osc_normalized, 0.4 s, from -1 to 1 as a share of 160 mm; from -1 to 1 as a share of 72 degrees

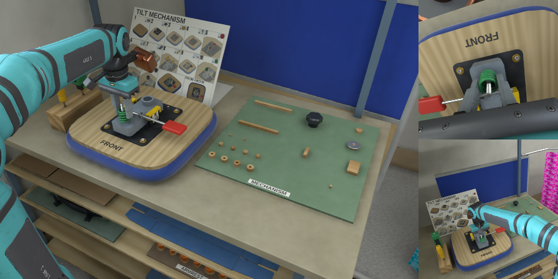R 512 -198 134, 0 0 -100, 70 71 0, 32. Base. Camera -415 -235 739, 76 -18 -63, -25 -97 -1

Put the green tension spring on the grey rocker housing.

[0.004, 0.003, -0.009, 0.000, 0.000, 0.000, 0.50, 0.000, 0.000, 0.000]
